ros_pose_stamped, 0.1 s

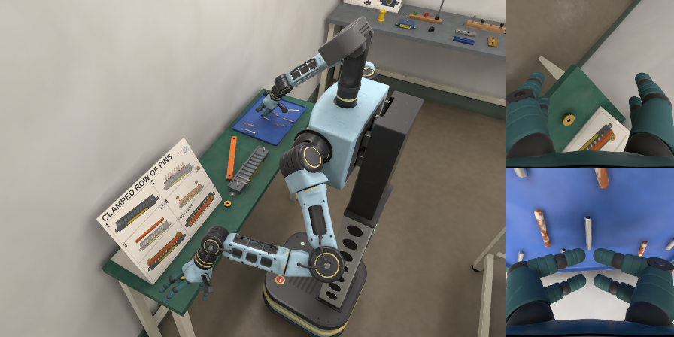R 530 -347 40, 45 -3 -89, 8 100 1, 7, tips 19 -12 109, 19 12 109, -19 12 109, -19 -12 109. L 241 600 84, 23 50 -84, 50 68 54, 112, tips 19 66 131, 19 -66 131, -19 -66 131, -19 66 131. Base. Camera -191 911 1134, 37 -59 -72, -85 -53 1
right_pose: {position: {x: 0.5305, y: -0.3469, z: 0.0403}, orientation: {x: 0.040, y: 0.972, z: -0.007, w: 0.233}}
right_gripper: {position: 0.0075}
right_thumb: {thumb_x: 0.0186, thumb_y: -0.0121, thumb_z: 0.1094}
right_index: {index_x: 0.0186, index_y: 0.0116, index_z: 0.1092}
right_middle: {middle_x: -0.0186, middle_y: 0.0123, middle_z: 0.1088}
right_ring: {ring_x: -0.0186, ring_y: -0.0124, ring_z: 0.1091}
left_pose: {position: {x: 0.2407, y: 0.5996, z: 0.0837}, orientation: {x: 0.284, y: 0.915, z: 0.283, w: 0.037}}
left_gripper: {position: 0.1117}
left_thumb: {thumb_x: 0.0186, thumb_y: 0.0661, thumb_z: 0.1311}
left_index: {index_x: 0.0186, index_y: -0.0660, index_z: 0.1311}
left_middle: {middle_x: -0.0186, middle_y: -0.0660, middle_z: 0.1311}
left_ring: {ring_x: -0.0186, ring_y: 0.0661, ring_z: 0.1310}
base: {forward: 0.0000, left: 0.0000, turn_left: 0.000}

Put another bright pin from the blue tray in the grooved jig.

right_pose: {position: {x: 0.5311, y: -0.3489, z: 0.0390}, orientation: {x: 0.040, y: 0.971, z: -0.009, w: 0.234}}
right_thumb: {thumb_x: 0.0186, thumb_y: -0.0121, thumb_z: 0.1093}
right_index: {index_x: 0.0186, index_y: 0.0115, index_z: 0.1093}
right_middle: {middle_x: -0.0186, middle_y: 0.0124, middle_z: 0.1087}
right_ring: {ring_x: -0.0186, ring_y: -0.0124, ring_z: 0.1090}
left_pose: {position: {x: 0.2407, y: 0.5995, z: 0.0837}, orientation: {x: 0.284, y: 0.916, z: 0.282, w: 0.038}}
left_index: {index_x: 0.0186, index_y: -0.0662, index_z: 0.1310}
left_middle: {middle_x: -0.0186, middle_y: -0.0662, middle_z: 0.1310}
left_ring: {ring_x: -0.0186, ring_y: 0.0662, ring_z: 0.1310}
base: {forward: 0.0000, left: -0.0001, turn_left: 0.000}
